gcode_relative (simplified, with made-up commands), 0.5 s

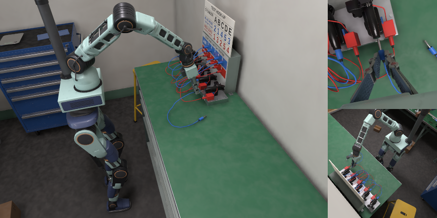R 615 -82 947, 27 -1 -96, -1 -100 0, 13. Base. Camera 203 -1167 1772, 15 75 -64, 97 -24 -6

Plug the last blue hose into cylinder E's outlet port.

G91 G1 X5.7 Y0.0 Z0.4 A0.0 B0.0 C0.0 S0.0
